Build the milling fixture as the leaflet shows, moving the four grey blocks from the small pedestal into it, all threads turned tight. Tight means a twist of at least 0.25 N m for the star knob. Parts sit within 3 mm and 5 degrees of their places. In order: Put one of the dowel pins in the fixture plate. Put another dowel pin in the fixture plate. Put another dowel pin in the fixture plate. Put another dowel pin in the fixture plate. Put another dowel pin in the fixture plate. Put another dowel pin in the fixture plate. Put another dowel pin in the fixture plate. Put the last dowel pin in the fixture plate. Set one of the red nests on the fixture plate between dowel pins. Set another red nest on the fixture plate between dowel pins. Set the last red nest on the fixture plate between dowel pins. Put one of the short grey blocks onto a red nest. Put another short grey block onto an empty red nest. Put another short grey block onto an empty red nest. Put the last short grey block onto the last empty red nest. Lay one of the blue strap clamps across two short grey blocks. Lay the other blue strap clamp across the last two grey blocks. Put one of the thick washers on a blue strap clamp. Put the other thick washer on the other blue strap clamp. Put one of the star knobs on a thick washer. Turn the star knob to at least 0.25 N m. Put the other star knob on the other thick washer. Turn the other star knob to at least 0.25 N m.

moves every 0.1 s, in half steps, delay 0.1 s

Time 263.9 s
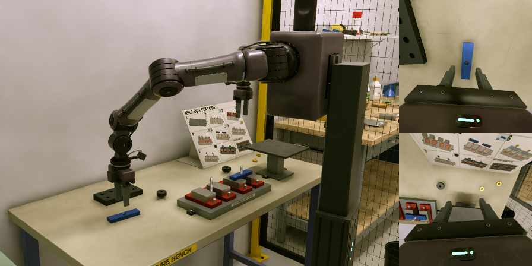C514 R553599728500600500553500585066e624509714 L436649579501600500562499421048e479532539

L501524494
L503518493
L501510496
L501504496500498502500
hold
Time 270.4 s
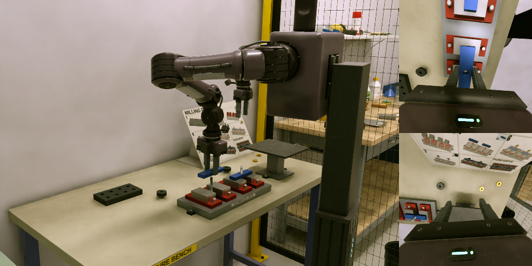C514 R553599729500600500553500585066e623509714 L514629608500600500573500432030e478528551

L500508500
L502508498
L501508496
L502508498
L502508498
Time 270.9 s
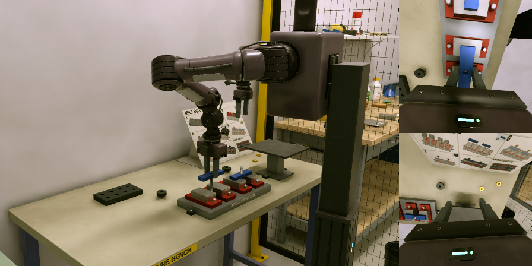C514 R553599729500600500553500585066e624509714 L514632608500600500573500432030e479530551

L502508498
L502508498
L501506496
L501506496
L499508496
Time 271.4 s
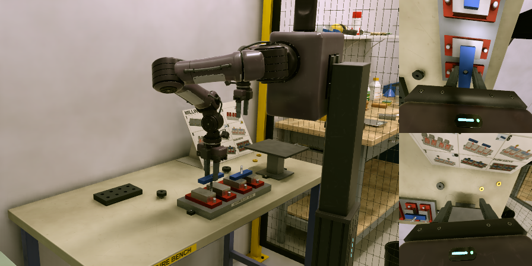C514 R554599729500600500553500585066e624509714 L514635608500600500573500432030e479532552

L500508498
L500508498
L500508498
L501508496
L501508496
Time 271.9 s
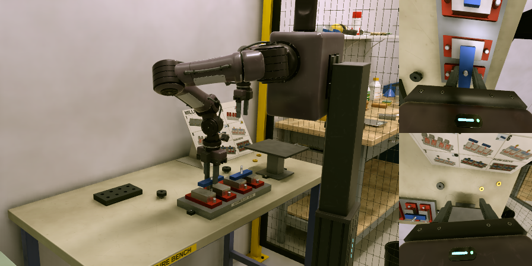C514 R553599729500600500553500585066e623509714 L514638608500600500573500432030e479533552

L502508498
L500508498
L500506498
L501506496
L501508496
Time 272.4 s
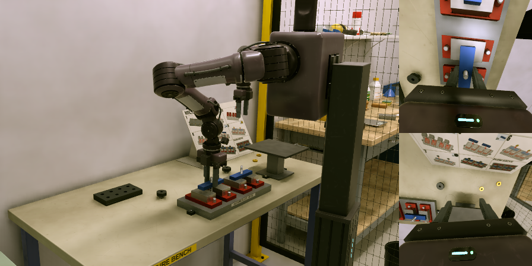C514 R554599729500600500553500585066e623509714 L514641608500600500573500432030e479535553

L502508498
L500508498
L500508498
L501504496
hold
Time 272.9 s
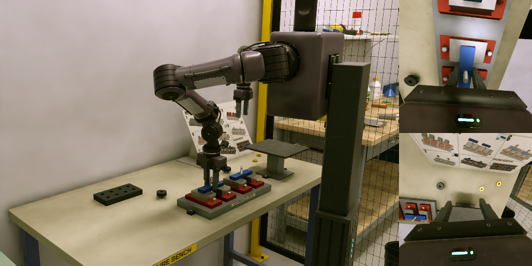C514 R554599729500600500553500585066e623509714 L514643608500600500573500432030e480537553

hold
R501498496500500500478 L500500498500500500518
L500502498
hold
hold
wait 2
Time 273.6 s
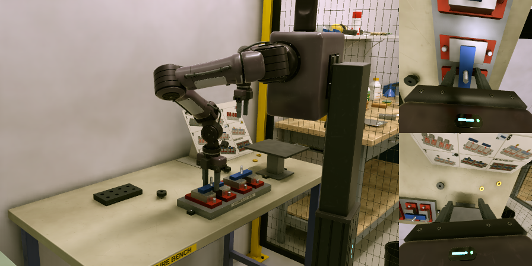C514 R554599729500600500553500585044e623509714 L514644608500600500573500432048e480537553

hold
R507504503 L504488497e499488506
R512518510500498500500 L502470498
R518534521 L502448498
R524546532502496500500 L502430498
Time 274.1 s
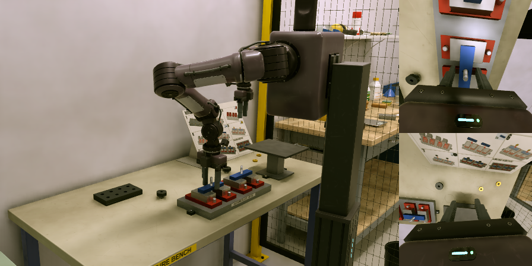C514 R555602731500600500552500585044e624511714 L514639608500600500573500432048e479533553

R532558539502494500500 L500412498
R537568544500494500500e503532504 L500400498
R539572548500494502500e496538503 L501392496e500422498
R540574550500494500500e493532503 L502390498e505392503
R538572550502494500500e484532503 L499392496e514384497
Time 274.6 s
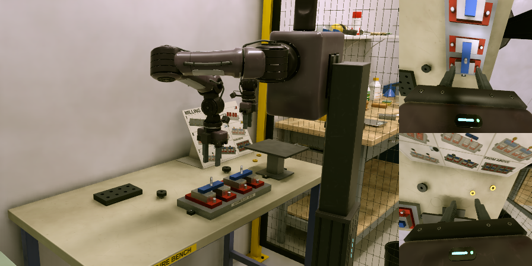C514 R565622745500600499547501588044e624519715 L514610608500600501573501432048e478513550

R538572550502494502500e480534504 L497398493498496500500e517398485
R539572548502494502500 L476424478498480500500e515434461
R539570546502492500500 L445464457500458498500e514464432
R535566544502492500500 L422488443500442498500e511488417
R530560541e463548497 L418496440500438500500e509510419
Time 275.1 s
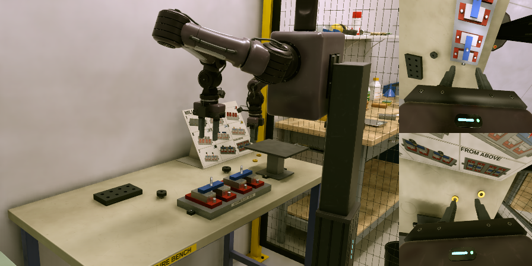C514 R576643759500600500541500591044e618527716 L504594601500600500589500455048e483497535

R527550534500496500500 L420500442500438500500e511518427
R523540526500496500500 L420500444500438500500e514516434
R516528519 L422498443500438502500
R512516510 L422498441498440502500
R507506503 L422498441498440500500
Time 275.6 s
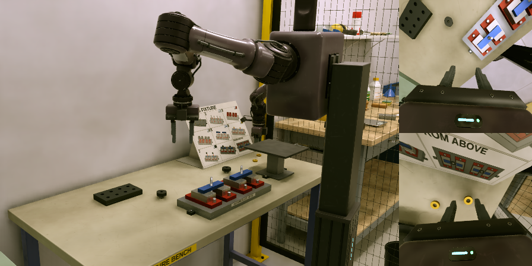C514 R581654766500600500539500592044e611536714 L481594586500600500599500513048e487503515

L420500440500438500500
L420500440500438502500
L422500441500440502500e510508480
R502498498 L427502446500444500500
L434508453500450500500
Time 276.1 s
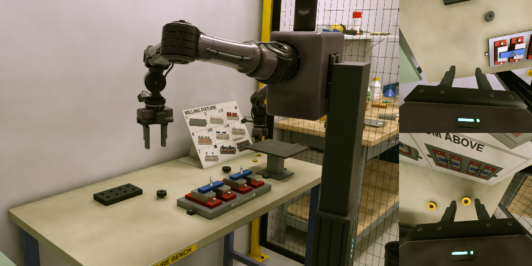C514 R581654766500600500539500592044e611537714 L459594570500600500576500565048e491507506

L448516461498458502500
L458518469498466502500
L471516475500476502500
L483510485500486502500
L492504491500492500500
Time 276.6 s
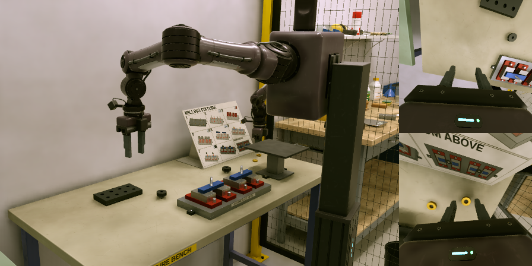C514 R581654766500600500539500592044e611537714 L449598563500600500555500583048e491509505

hold
L500500498
hold
hold
hold
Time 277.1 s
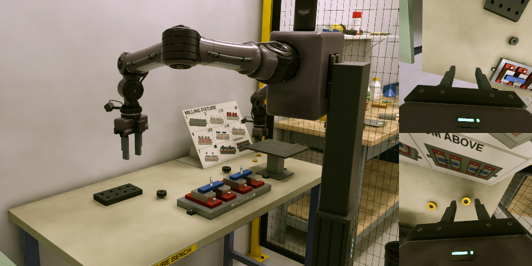C514 R581654766500600500539500592044e611537714 L448599563500600500554500584048e490509506

hold
R501498494
hold
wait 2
R508502499500498502500
R512508498
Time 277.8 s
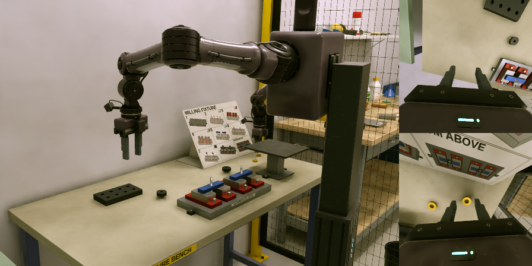C514 R581654766500600500538500592044e612537714 L448599563500600500554500584048e490509506

R509514496
R504518497
R502516498
R500510498
R500508498
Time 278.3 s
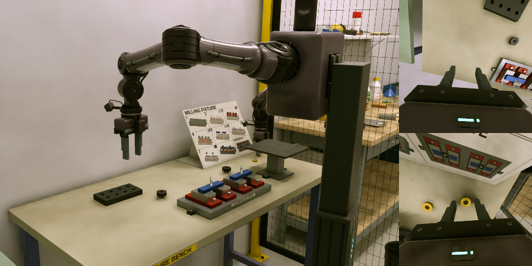C514 R582659766500600500538500592044e610540714 L448599563500600500554500584048e490509506

R502508498
L504498497
R502498498
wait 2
R502498498500500500460
R502498498500500500460
R502498498500500500460
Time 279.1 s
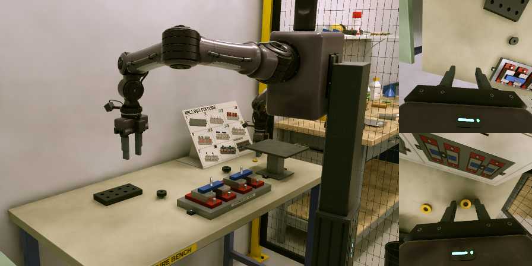C514 R582660766500600500538500592044e610541713 L448599563500600500554500584048e491509506

hold
R501498496500500500466
hold
hold
hold
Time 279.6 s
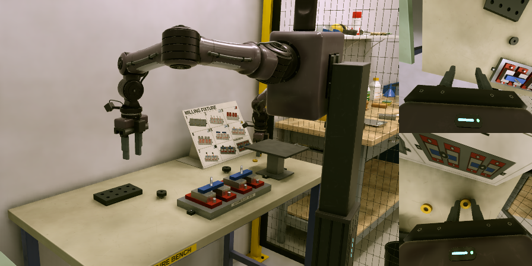C514 R582660766500600500538500592025e610541713 L448599563500600500554500584048e491509506

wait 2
R502480498
R502462498
R502440498
R501424496
R502408498
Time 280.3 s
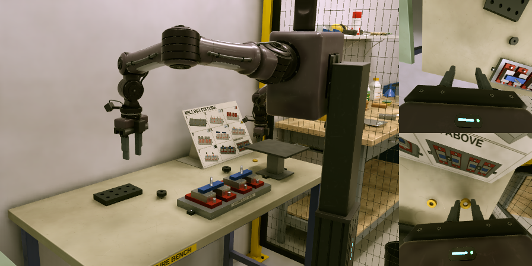C514 R582648766500600500538500592025e617533715 L448599563500600500554500584048e491509506

R502398498
R501394496e533452502
R500400488
R490424459
R480454424
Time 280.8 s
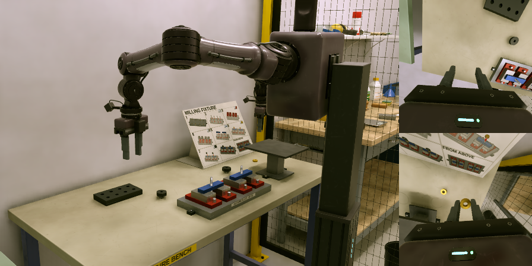C514 R581622760499600500538500592025e630521714 L448599563500600500554500584048e491510506

R474476405
R471490400
R471500398
R473504397
R471502398
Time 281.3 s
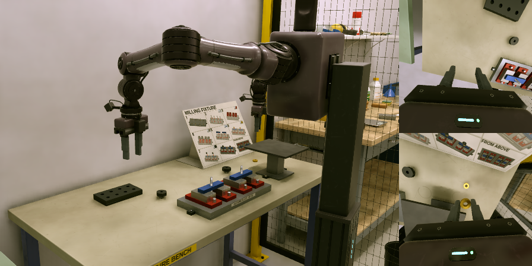C514 R573620733500600501538500592025e638522712 L448599563500600500554500584048e490509506

R471502398e487496506
R473502397e478496510
R473502399e470498512
R473504399e461500511
R471504400e450498513
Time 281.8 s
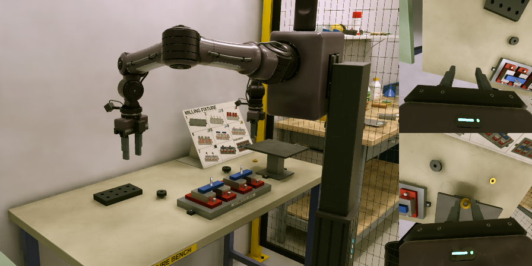C514 R564621705500600500538500592025e632521713 L448599563500600500554500584048e490509506

R471502398500500500500
R473502397
R473504399
R473504399
R473502399e404504500
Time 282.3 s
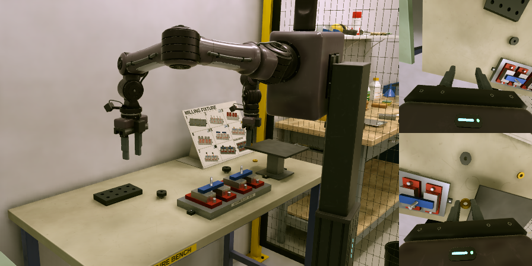C514 R556622677500600501538499592025e613523716 L448599563500600500554500584048e490509506

R471502400e395506491
R473504401e393512481
R473506401
R475510411
R479516422
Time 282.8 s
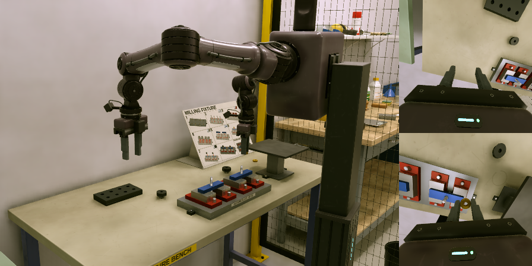C514 R548625651500600501538499592025e585527710 L448599562500600500554500584048e490509506

R487516439
R490516457
R495512472
R497508484e479500488
Re491498496
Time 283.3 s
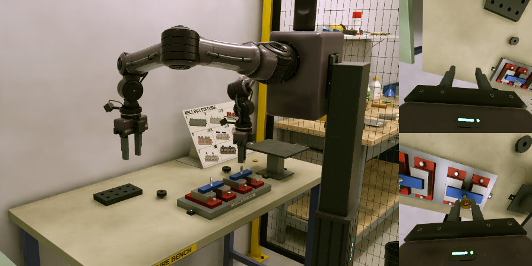C514 R546628642500600501538499592025e573531704 L448599562500600500554500584048e490509506

R502500498
hold
hold
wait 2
R505500503
R505500505
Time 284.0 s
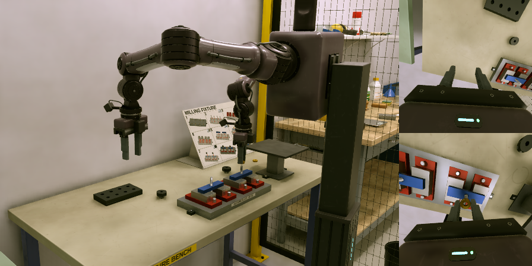C514 R546629642500600501538500592025e573531704 L448599562500600500554500584048e491509506

hold
hold
hold
R502502500
R502506500
R504510501
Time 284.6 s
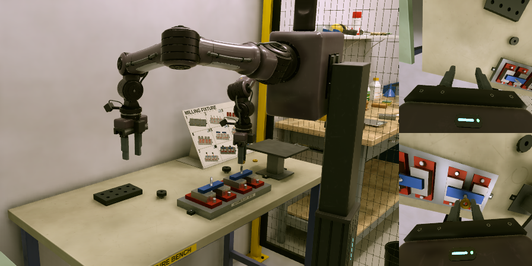C514 R546629642500600501538500592025e573532704 L448599562500600500554500584048e491509506

R504510501498500500500
R502510502
R502510502
R504510499
R502510500
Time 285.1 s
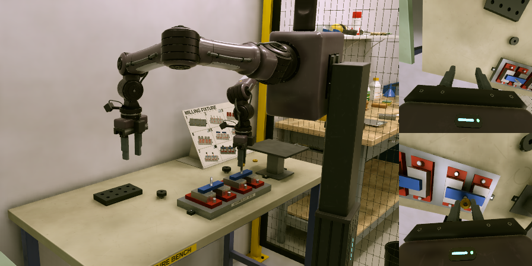C514 R546632642500600500538500592025e574533704 L448599562500600500554500584048e491509506

R502510502
R502510502
R502510502
R502508502
R502508500
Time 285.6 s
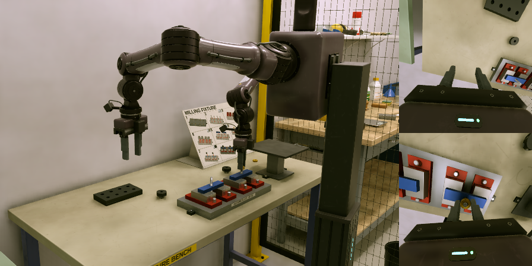C514 R546635642500600500538500592025e574535704 L448599562500600500554500584048e491509506

R502510500
R504510501
R504510501
R502510502
R502510500
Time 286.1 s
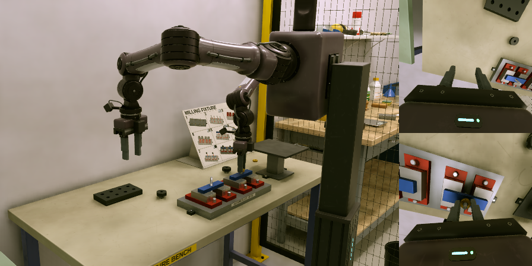C514 R546638642500600500538500592025e574537703 L448599562500600500554500584048e490509506

R502510500
R502508502
R504502501
hold
hold
R502500502
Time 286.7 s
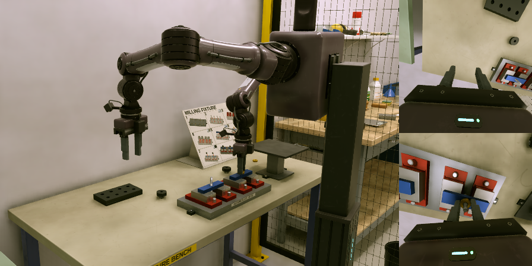C514 R546640642500600500538500592025e574538703 L448599562500600500554500584048e490509506

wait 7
R502500502500500500519
hold
hold
hold
hold
R504498499
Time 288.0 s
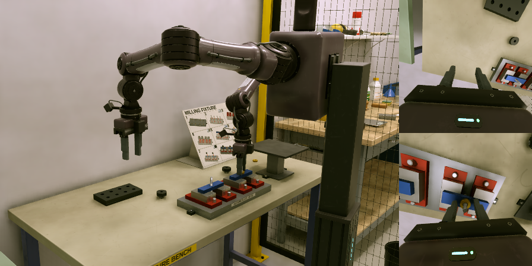C514 R546640643500600500538500592044e574538703 L448599562500600500554500584048e490509506

hold
R502488500
R503472504
R499456518500504500500
R495446538500508500500
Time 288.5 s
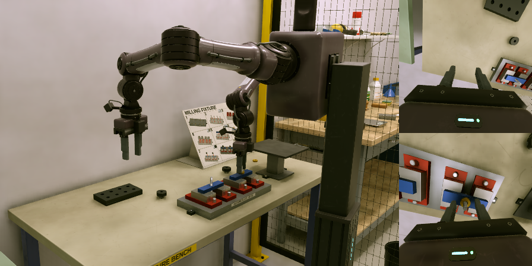C514 R546636643500600500539500592044e576535705 L448599562500600500554500584048e490509506

R490454565500512500500
R486470588500516500500
R489482604500520500500e562472527
R494488609500520500500e563476523
R502490609500520500500e567482520
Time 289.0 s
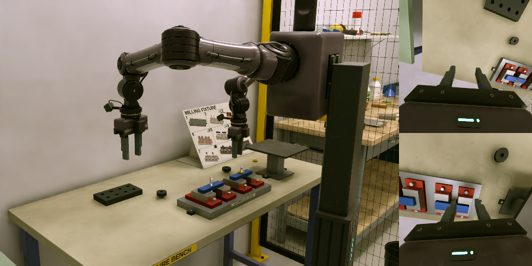C514 R542626668500600500553500585044e592526713 L448599563500600500554500584048e490509506

R508490608500520500500e564482517
R516492607502520500500
R520492606502520500500
R527502601500520500500
R534518595500518500500
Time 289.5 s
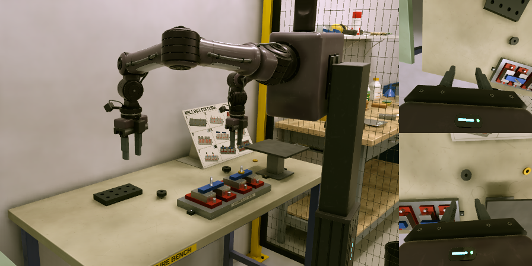C514 R545624694500600500567500574044e610523716 L448599562500600500554500584048e491510505

R539536590502518500500e533506500
R540548586502518500500e526508499
R546552583500518500500e520514498
R550554580500518500500e520512498
R553554578502518502500
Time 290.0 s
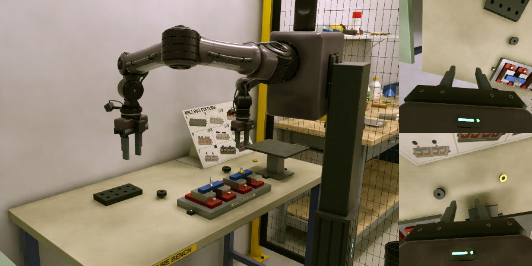C514 R557638721501600499580500560044e618526716 L448599563500600500554500584048e491510506

R555552575502516502500
R556548569500516500500
R552546560500514500500
R543536547502512500500
R535528536502510500500
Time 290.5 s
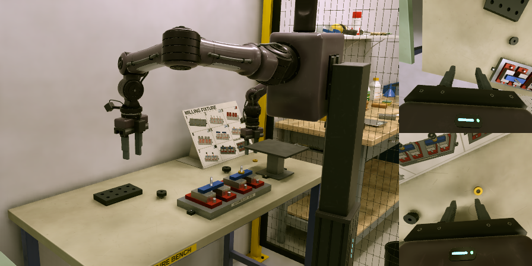C514 R570650738501600499587500549044e621531715 L448599563500600500554500584048e491510505

R525518524500506502500
R517510513500504502500
R509504506
hold
hold
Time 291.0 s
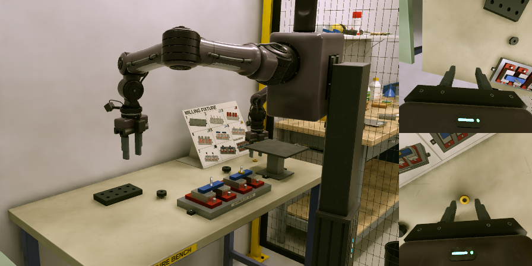C514 R575654743500600500589500545044e622533715 L448599563500600500554500584048e491510505

hold
hold
hold
R499498496
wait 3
R499510496
